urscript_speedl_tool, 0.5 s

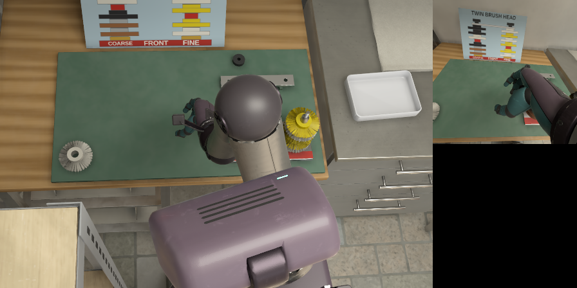R 13 1219 576, -48 87 12, 25 0 97, 33, tips 15 13 125, 15 80 126, 7 43 74, -10 40 66, -22 39 60. Base. Camera 1411, 7 92 39, 100 -8 0

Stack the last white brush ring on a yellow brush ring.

speedl(in_tool([0.130, -0.067, 0.179, 0.24, -0.02, -0.41]), a=5)
rq_move(166)
set_thumb([0.000, 0.000, 0.000])
set_index([0.000, 0.000, 0.000])
set_middle([0.000, 0.000, 0.000])
set_ring([0.000, 0.000, 0.000])
set_little([0.000, 0.000, 0.000])
set_base([0.000, 0.000, 0.000])
